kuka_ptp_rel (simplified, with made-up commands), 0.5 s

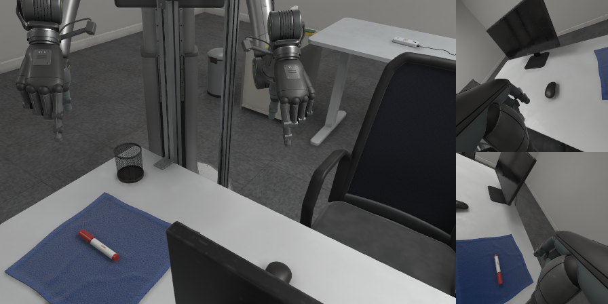R joints 30 17 116 14 -107 15, 651 -279 1047, 0 0 -100, 100 0 0, 81, tips 18 -13 147, 18 121 149, 7 52 88, -12 48 78, -26 46 71. L joints 29 8 110 4 -101 10, 670 230 1009, 0 0 -100, -100 0 0, 83, tips 18 13 147, 19 -124 147, 7 -53 97, -12 -47 87, -25 -45 89. Torso joints 845. Camera 1438 -70 1482, -81 18 -56, 18 98 5

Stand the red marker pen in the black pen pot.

R: PTP_REL {A1 -0.51, A2 0.18, A3 -0.28, A4 0.10, A5 1.34, A6 1.84}
R: GRIP(70.5)
R: SET_thumb({thumb_x 0.2, thumb_y 7.8, thumb_z 0.9})
R: SET_index({index_x 0.0, index_y -8.0, index_z 1.4})
L: PTP_REL {A1 0.04, A2 -0.10, A3 -0.03, A4 -0.11, A5 -0.01, A6 -0.02}
L: GRIP(71.4)
L: SET_thumb({thumb_x 0.1, thumb_y -7.8, thumb_z 0.9})
L: SET_index({index_x -0.6, index_y 11.0, index_z 2.0})
L: SET_middle({middle_x 0.3, middle_y 0.4, middle_z -5.0})
L: SET_little({little_x -0.1, little_y -1.4, little_z -5.1})
